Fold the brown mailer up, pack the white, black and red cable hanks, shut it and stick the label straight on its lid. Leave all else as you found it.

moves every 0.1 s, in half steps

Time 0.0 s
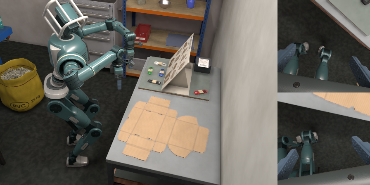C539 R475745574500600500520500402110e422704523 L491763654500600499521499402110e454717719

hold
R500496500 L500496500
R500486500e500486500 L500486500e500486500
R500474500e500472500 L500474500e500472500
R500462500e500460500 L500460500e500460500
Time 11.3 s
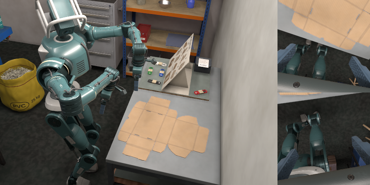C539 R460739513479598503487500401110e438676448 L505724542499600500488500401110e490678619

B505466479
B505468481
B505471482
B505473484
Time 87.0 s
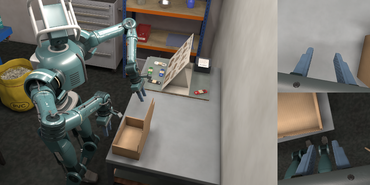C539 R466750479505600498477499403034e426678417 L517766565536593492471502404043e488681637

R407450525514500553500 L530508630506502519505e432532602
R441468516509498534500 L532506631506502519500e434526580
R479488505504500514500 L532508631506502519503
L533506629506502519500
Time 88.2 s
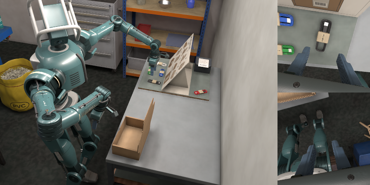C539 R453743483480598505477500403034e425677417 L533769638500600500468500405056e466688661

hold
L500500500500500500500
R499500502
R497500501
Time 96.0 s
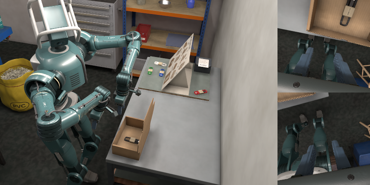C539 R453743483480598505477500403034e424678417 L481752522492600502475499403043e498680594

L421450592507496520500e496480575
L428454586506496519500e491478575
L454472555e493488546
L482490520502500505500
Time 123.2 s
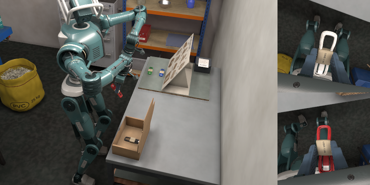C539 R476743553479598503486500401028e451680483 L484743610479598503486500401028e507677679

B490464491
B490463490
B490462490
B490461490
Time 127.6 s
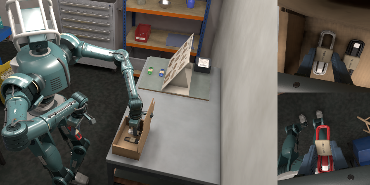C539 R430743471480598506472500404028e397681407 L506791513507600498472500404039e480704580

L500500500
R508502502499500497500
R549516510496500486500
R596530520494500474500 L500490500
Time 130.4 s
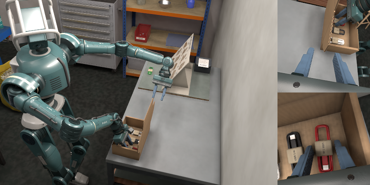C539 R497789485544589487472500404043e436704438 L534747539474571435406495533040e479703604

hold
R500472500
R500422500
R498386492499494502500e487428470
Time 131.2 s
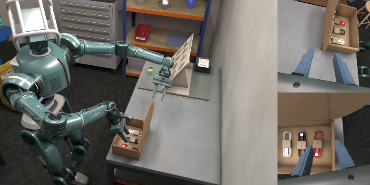C539 R493757475543590498496500400043e425685424 L534747539474572435406495532040e479703604

R466434420499440506500
R465438422499440506500
R467442423499440506500
R478448431499438506500
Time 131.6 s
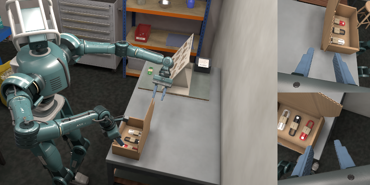C539 R487746461538592513533500406043e405682411 L534747539474572435406495532040e479703604

R497456446501438507500
R522466468501438507500e511496506
R544476485500438504500
R562484499500438504497
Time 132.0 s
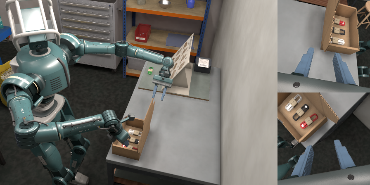C539 R490738453525593527570502429043e406682411 L534747539474572435406495532040e479703604

R573490508499438506497
R577494512500442504500
R572494514500448504500
R561496508499454502500
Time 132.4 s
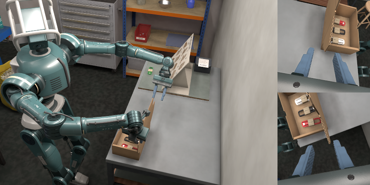C539 R507736456506594535594506467040e426685425 L534747539474572435406495532040e479703604

R538496505500472500500
R516498500500490500500
hold
hold
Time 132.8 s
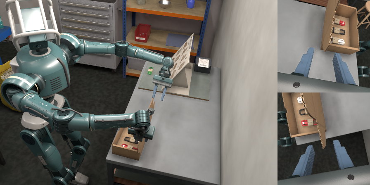C539 R510735456502594535597507476040e433686433 L534747539474572435406495532040e479703604

hold
hold
R499528511498502499491 L489522483500498500491
R495556522499502497482e493516487 L481542464500498500482e495514504
R492572527499504497500 L476556455500498500500
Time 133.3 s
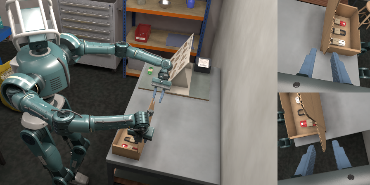C539 R510739457503594534597506475035e433688432 L532750537474572435405495532030e479705605

R494566524 L479548459
R496542516 L485532474
R499514506 L494512490
hold
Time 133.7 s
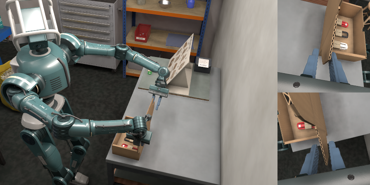C539 R509750461505594534596505473022e432692431 L529758530475572435405495531022e478708604

R500498500500500500478 L499500502500498500478
hold
L500500500
hold
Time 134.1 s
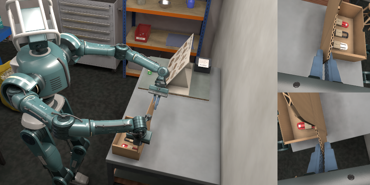C539 R509750461505594534596505473003e432691431 L529758530476572435405495530003e478708604

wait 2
R500500500500500500500
hold
R499500502500504500500 L500500500499498497500
R495500502498516499500 L495500502499486497500
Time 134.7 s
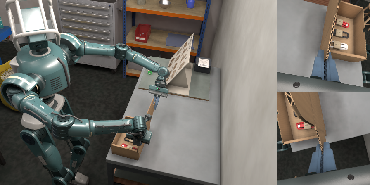C539 R509750461506594534596504472002e432691430 L529758530476572435405495530002e478708605

R491500504498528499500 L486500504500472496500
R487500507498534499500 L482500504500464496500
R487500507498538499500e477482476 L480502503499462497500
R487500507499538497500e476476478 L481502501499462497500
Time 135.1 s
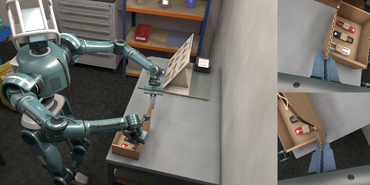C539 R507750462514594531589502454002e426689425 L526758531492572432401498510002e474707619

R490500506499538497500 L482502499499464497500e482478547
R490500506498538499500 L482504499501464498500
R492502507500538500500 L481504497500464500500
R491502509498538499500 L481504497500462500500
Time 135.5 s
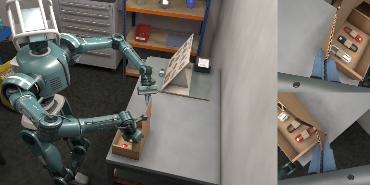C539 R504750464525594524571499430002e422685422 L523758531515572432402501479002e471702627

R491502509498538499500 L481506497501464498500
R491502509501536498500 L481506497500464500500
R492502507501536498500 L482508495500464500500
R493502508500538500500 L483508493500464500500
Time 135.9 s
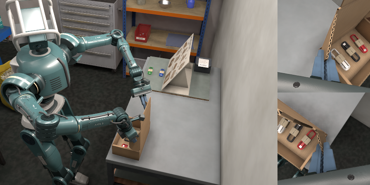C539 R503750465533593517551497414002e420682420 L519758530535570438411503454002e470698630

R495502509500540500500 L483508493500464500500
R495502509501540498500e506478510 L484508491498464499500
R495502509501538498500 L485508490498464499500
R495502509501538498500 L488508489497464501500
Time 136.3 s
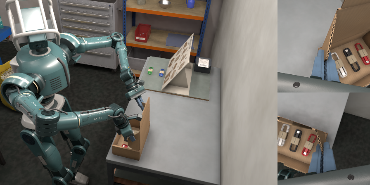C539 R501750468539592507525497403002e421678422 L516758528552568448427503432002e470703628

R495502509501538498500 L490508490497464501500
R497502510501538498500 L491508488497464501500e515524463
R497502510501538498500 L493508487497462501500e518522453
R498502508502538496500 L493508487497462501500
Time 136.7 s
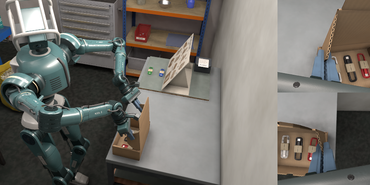C539 R501750470541591499502498400002e424676425 L514758526563566460445502417002e473709621

R498502508502538496500e516490520 L493508487497462501500
R498502508504538497500e517488523 L496508486496462500500
R498502508502536496500e516492520 L496510486496466498500
R490506506498522487500e507498508 L494514494495478488500
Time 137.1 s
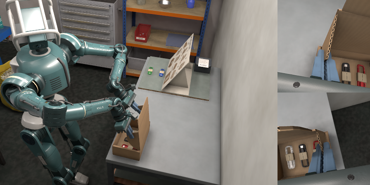C539 R500751472543590488473500404002e427674429 L512759523574564478472500404002e476714610

R481510506494510477500e496500495 L490520501492490477500
R477514506493502471500e496504495 L488522505492498473500
R477514506492502473500e498510495 L490522506492498473500
R478516506492500473500 L492524507492498473500
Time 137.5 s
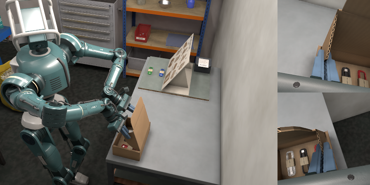C539 R496753473559579482469501405002e426675428 L509761523586546477475499403002e474720609

R478518506492500473500 L492524507492498473500
R481520506493500471500 L493526508492496473500
R483522507493500471500e509552496 L495526509492496473500e488532489
R483522507493500471500e508566498 L496526507492496473500
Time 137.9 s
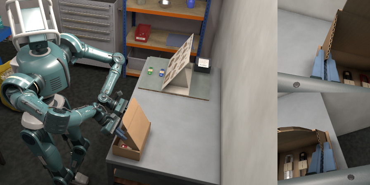C539 R492757474575563477469502405002e428683427 L507765524593525474474498403002e471727608

R484522505492500473522e505570496 L496526507492496473500
R491514504495500484500e500548496 L499518506495496484500
hold
hold
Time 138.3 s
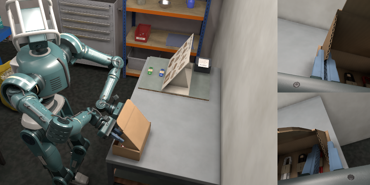C539 R489760475582551475469502405022e428693427 L505768524596511474474497404002e470732606

hold
R500500500
hold
hold
R475472491494490503500
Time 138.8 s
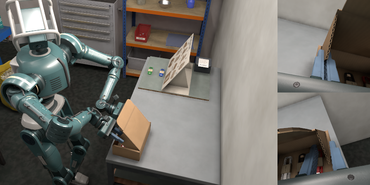C539 R489760475582552475470502405024e428693427 L505768524596512474474497404002e470731606

R454446480487480511508e446462453
R454440468479472518500e423454436
R471450462472464522508e414460440
R481454460470460522500e413458451
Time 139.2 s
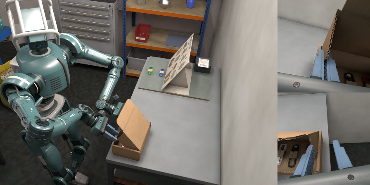C539 R481748468579559484493483402037e414684415 L505768524596512474474497403002e470731606

R485456465471460525505e417464460
R493456476471462525500e441460479
R504456488469460524505e466456495
R519458503469460524500e495446513
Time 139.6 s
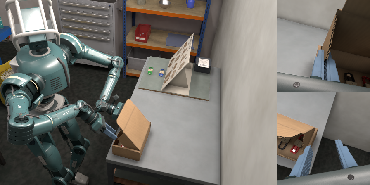C539 R480738464572569491524464410047e401675410 L505768524596512474474497403002e470731606

R529456513469460524504e514440525
R533456518469460524500
R533456523470460527504
R533460531471460525500
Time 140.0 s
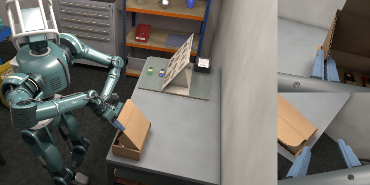C539 R487729468560580494555453430055e405663417 L505768524596512474474497403002e469731606

R534466543471460525503
R532480567471460525500
R531492590472462523504
R530500605470462522500e582480601
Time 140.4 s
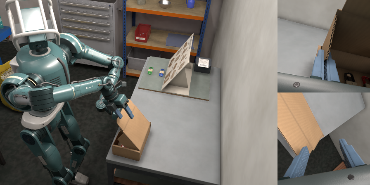C539 R493725483548587491578453459062e418656431 L505768524596512474474497403002e469731606

R527506601472464522500e574488603
R515526565483478514500
R500546525
R486552501
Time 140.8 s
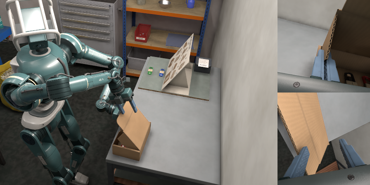C539 R496731494542590488586456475062e429656445 L505768524596512474474497404002e470731606

R478548502
R481548506
R488554505e513516505
R492560502e516518509
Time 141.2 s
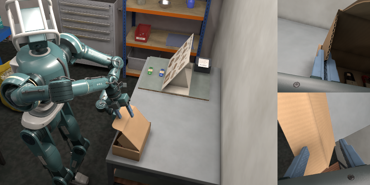C539 R492741495542590488587457475062e431658445 L505769524596512474474498404002e469732606

R497558501501500498496
R505554498
R516544495498500499494
R524536493
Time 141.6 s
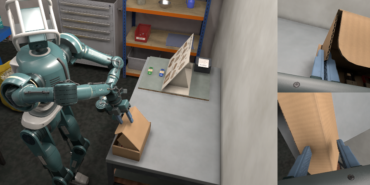C539 R493750495542590488587456475053e435663447 L505769524596512474474498404002e469732606

R530526491500500500489
R527518492
R520510493501500498486
R514506494 L502500501
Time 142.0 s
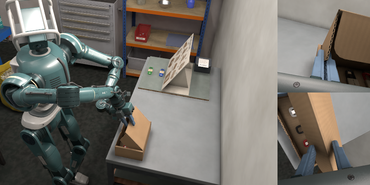C539 R497753494542590488587457476032e436667447 L506769525596513476476499403002e470732605

R509504496499502497490
R506502497
L502500501498502499522
hold
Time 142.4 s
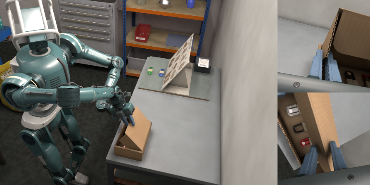C539 R498753494542590488586456476026e437667447 L506769525596513475475499403008e470731605

L502500501497500501500
R501500498500500500496
R501500498500500500490
hold
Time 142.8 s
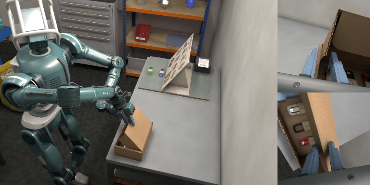C539 R498753494543590488586456476020e437667447 L506769525596513475475498403024e469731606

R498502499502500501506
hold
hold
R501502498500500500497
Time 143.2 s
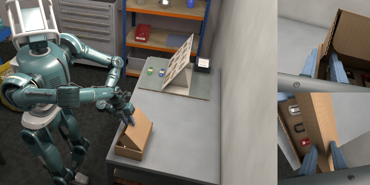C539 R498753494542590489587456475027e436667447 L506769525596513475475498403024e469732606

hold
R500500500
hold
hold
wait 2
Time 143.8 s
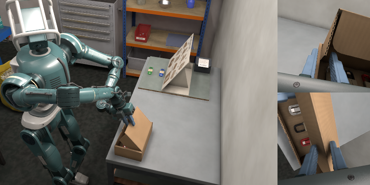C539 R498753494542590489586456475026e436667447 L506769525596513475475498403024e469732606

L476496507
L449494514
L437494516e492512507
R500502500499500497500 L444492520502502501500e494504511
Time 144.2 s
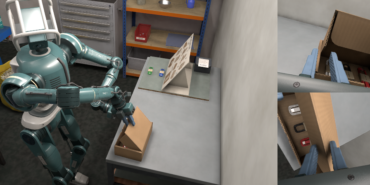C539 R498753494542590488586456475025e436667447 L496768527596513475475498403024e468733607

R492512502496500486500 L467484544509512505500e497472555
R482524504492500473500 L494478570516524509500e494434604
R475534505490500467500e512522507 L506476574521530511500e488412619
R477538506490500467500e518546501 L505476562523530512500e477410610
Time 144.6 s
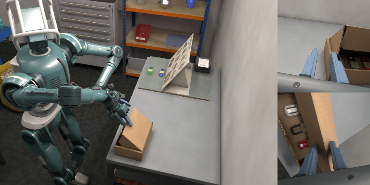C539 R495757495558580484577439478026e437668448 L494763540589523461459507409024e467722624

R479538505490500467500e521556507 L500478543521530511500e469420590
R482540504489500465500e524566511 L496482529521530511497
R485540503489500465500e521578507 L491486520521530511500
R487538502493500471500e516580504 L490484515523532512500
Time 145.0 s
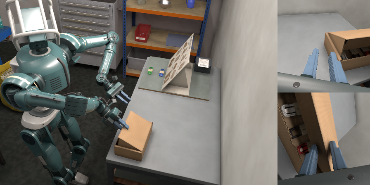C539 R491764496576561479559421484026e442681449 L493759547577537448439516422021e460707641

R491526500499502493500e505544496 L490484510523532512500
R494512499504502518503 L490484510521530511500e457460545
R494506499508502532500 L488488509520530513500e459470537
R491506500510500537510 L488486509520530513497e465470531
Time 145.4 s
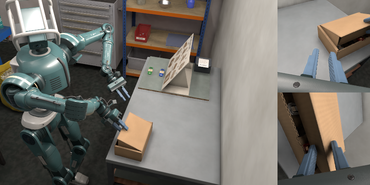C539 R489766496568571480568429481035e441684448 L491756549560552440422521440021e451698650

R487508502511500538500 L488484509521532511500e472472523
R487504502511500538512 L488486509523532512497
R485506503510500537500e493490492 L487486511523532512500e486468509
R486504504510500533509 L487486511523532512500e489470508
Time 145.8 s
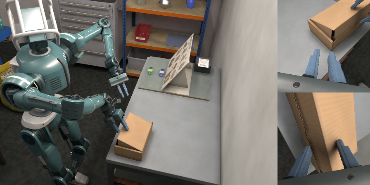C539 R487767497547587486584451476056e439680444 L489753551541566438410521463018e447691654

R484514505507500524500 L486486513523532512500e493478505
R486524506504500514503 L486486513523530512500e500486500
R486538506502500508500 L486486513523532512497e504496497
R488544505502500508500 L485488515523532512500
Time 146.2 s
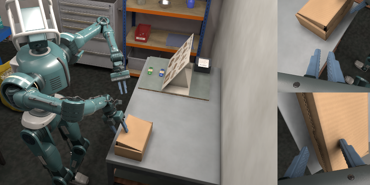C539 R485770497540591489588459475063e439682444 L486750554524577442403518483015e446688654

R491544504 L485486515521532511500
R495536502502500505500 L485482515521532511500
R495528502 L487482516521532511500
R497522501 L489484517523532512500
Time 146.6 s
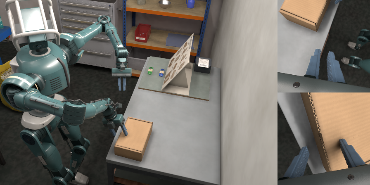C539 R484777498537592489589462474063e440686444 L483746558503588452401509511015e449685651

L491484518523530512497
R497510501 L489484517521528511500
L494490511512518507500
hold
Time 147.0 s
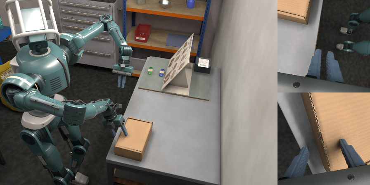C539 R484778498537592489588461474063e440687445 L481743560490593464404501528012e454681647

L502500501
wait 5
L502502501502500501500
hold
hold
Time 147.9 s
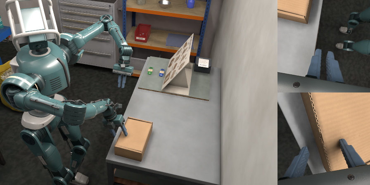C539 R484778498537592489588461474063e440687445 L482743560490593464404500528012e454681647

hold
R495458497
R491408486501498503497e475432475
R481392456500494500500
